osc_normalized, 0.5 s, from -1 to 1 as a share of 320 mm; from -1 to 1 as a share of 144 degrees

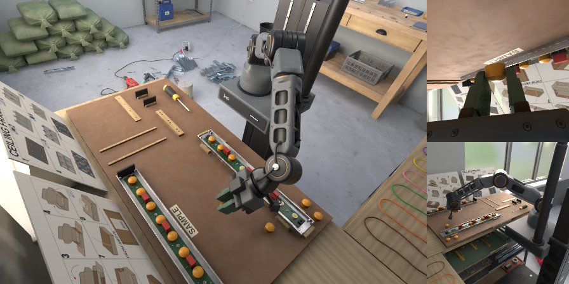R 561 361 92, 56 -36 -74, 55 83 1, 24. Base. Camera 850 581 680, -50 -50 -71, -77 64 9

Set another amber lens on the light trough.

[-0.350, -0.188, 0.019, -0.001, 0.000, -0.262, 1.00, 0.000, 0.000, 0.000]
